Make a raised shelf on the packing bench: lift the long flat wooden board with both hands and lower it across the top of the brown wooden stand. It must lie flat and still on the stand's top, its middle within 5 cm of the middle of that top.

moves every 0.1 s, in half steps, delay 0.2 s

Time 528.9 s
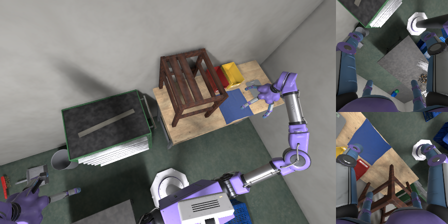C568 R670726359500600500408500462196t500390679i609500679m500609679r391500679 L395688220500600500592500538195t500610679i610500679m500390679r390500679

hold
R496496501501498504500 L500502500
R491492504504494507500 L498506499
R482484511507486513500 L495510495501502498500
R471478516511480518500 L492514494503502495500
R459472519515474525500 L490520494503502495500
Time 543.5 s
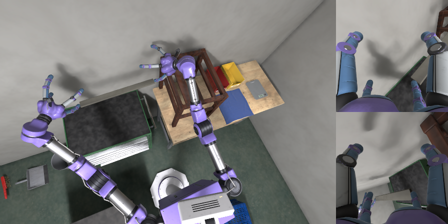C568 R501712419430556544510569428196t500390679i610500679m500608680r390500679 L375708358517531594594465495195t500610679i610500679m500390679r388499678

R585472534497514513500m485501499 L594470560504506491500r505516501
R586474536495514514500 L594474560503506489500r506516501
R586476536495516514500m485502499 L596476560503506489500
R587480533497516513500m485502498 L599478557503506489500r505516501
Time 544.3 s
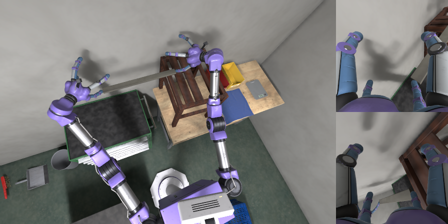C568 R543704435434553553496568427196t500390679i610500679m500607679r390500679 L411699380527532591592465485195t500610679i610500679m500390679r389500678

R589496525497518511500m485505498 L602494550503506489500r506517501
R591496524497518511500 L605496547503506487500
R590498522499518511500m485505497 L607498545503506487500r506516501
R590498520499518511500 L606498543503506487500r507516501
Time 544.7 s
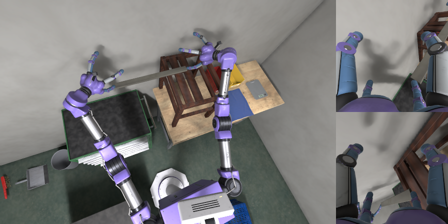C568 R564704440438552558489568427196t500390679i610500679m500608680r390500679 L430699389533532589591465479195t500610679i610500679m500390679r389500678

R591500518496518509500m485506496 L606500541503506487500
R592500513496518509500m485508496 L607502539503506487500
R592502513498520509500m485509496 L609504538503506487500
R592504513498520509500 L609506538503506487500r507515502
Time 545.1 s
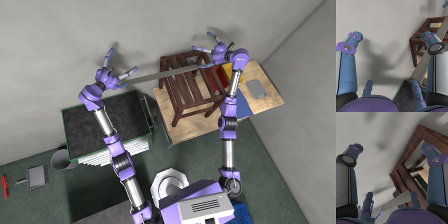C568 R586704444443552564482568429196t500390679i610500679m500606680r390500679 L450699396539532586589463474195t500610679i610500679m500390679r390501678

R592504511499518511500m485509496 L608508536503506487500
R593506509499518511500m485510495 L609508532503506487500
R593508509498520509500 L609510532501504487500
R589510510500520508500m485511494 L607514532500504485500
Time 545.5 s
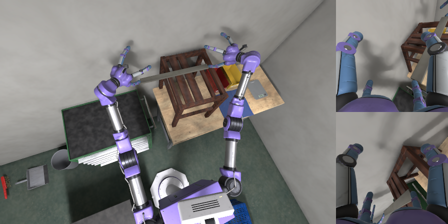C568 R609706446450551570474568432196t500390679i610500679m500607680r390500679 L470701402545532584587462468195t500610679i610500679m500390679r388501678

R583512508500518508500m485512494 L601514530502504485500r510514503
R574514506498516509500 L593516526503504487500
R559514505498514509500m485513494 L580518523503502487500r511514503
R547516505498512509500m485514493 L569518517503500487500
